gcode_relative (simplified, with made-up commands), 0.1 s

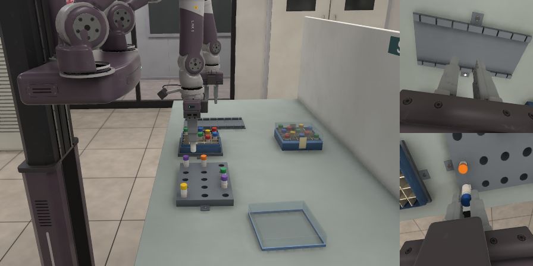R 313 -53 119, 0 -1 -100, -1 -100 1, 16. L 387 396 106, -1 0 -100, 100 -1 -1, 26. Base. Camera 330 -1056 510, 0 94 -35, 100 -1 -1

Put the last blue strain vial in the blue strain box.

T1 G91 G1 X-4.6 Y26.1 Z-1.4 A0.0 B0.0 C0.0 S0.4
